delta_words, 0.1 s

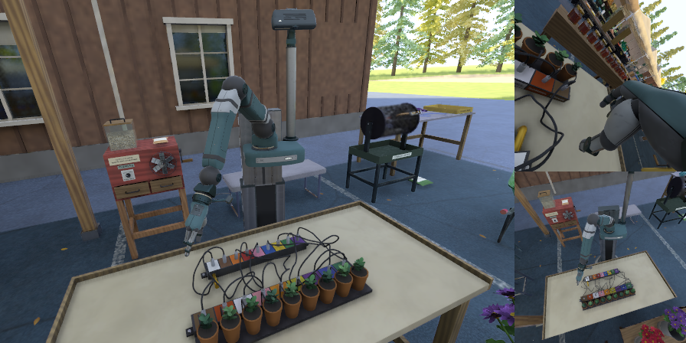R -235 518 681, -25 96 -10, -16 -14 -98, 49, tips 15 3 124, 15 90 125, 7 44 74. Base. Camera 712, -2 37 93, 100 5 0

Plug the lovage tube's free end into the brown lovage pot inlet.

R right 27 away 32 tipaway 1 ccw 11 tipleft 12t499500500i500501500m500500500 B500500500
